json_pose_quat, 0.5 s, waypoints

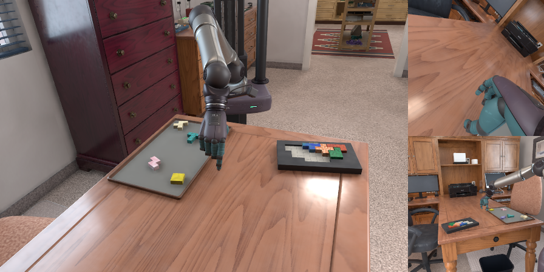R 703 -90 58, 0 0 -100, 99 -16 -1, 39, tips 15 10 124, 15 84 125, 6 43 74, -10 40 66, -21 39 60. Camera 1424 -113 550, -87 -2 -50, 1 100 -6
{"arm": {"position": [0.703, -0.090, 0.058], "rotation": [0.003, -0.763, -0.647, 0.001], "gripper": 0.039, "thumb": [0.015, 0.010, 0.124], "index": [0.015, 0.084, 0.125], "middle": [0.006, 0.043, 0.074], "ring": [-0.010, 0.040, 0.066], "little": [-0.021, 0.039, 0.060]}}

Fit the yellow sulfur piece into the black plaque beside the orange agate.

{"arm": {"position": [0.728, -0.224, 0.043], "rotation": [0.001, -0.760, -0.650, -0.002], "index": [0.015, 0.083, 0.125], "middle": [0.006, 0.043, 0.073]}}
